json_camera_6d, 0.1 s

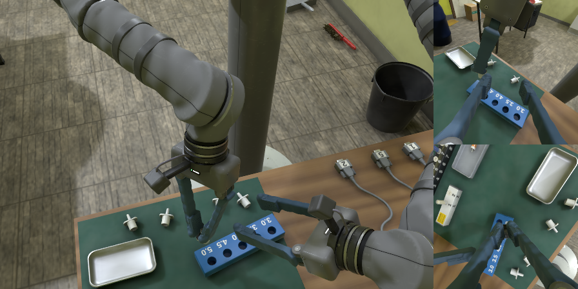R -26 146 653, -6 84 54, -82 -35 45, 5. L 65 122 643, -71 -11 70, 60 -62 51, 54. Camera 694, -1 -63 -78
{"right": {"position": [-0.026, 0.146, 0.653], "rotation": [-0.563, 0.421, -0.712, -0.824, -0.348, 0.446], "gripper": 0.005}, "left": {"position": [0.065, 0.122, 0.643], "rotation": [-0.379, -0.777, -0.503, 0.597, -0.620, 0.509], "gripper": 0.054}}

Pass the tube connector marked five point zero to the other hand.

{"right": {"position": [-0.011, 0.175, 0.649], "rotation": [-0.511, 0.464, -0.724, -0.848, -0.412, 0.334], "gripper": 0.005}, "left": {"position": [0.088, 0.115, 0.634], "rotation": [-0.376, -0.777, -0.505, 0.601, -0.619, 0.505], "gripper": 0.054}}
